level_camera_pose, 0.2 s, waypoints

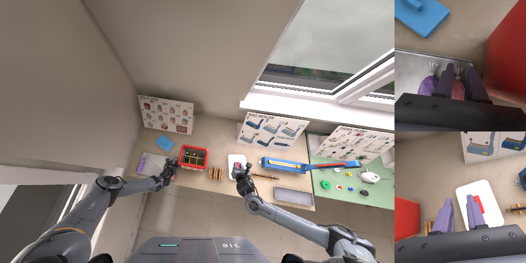R 260 866 107, 11 77 63, 99 0 -17, 26. L -177 1035 150, 12 79 61, 98 0 -19, 26. Base. Head 0 69. Camera 1074, 0 93 36, 100 0 0
R565717277511577563599500483026 L456759287512579561598500481026 B500500500 E500500

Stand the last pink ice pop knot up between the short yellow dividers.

L456761290512579561598500481026
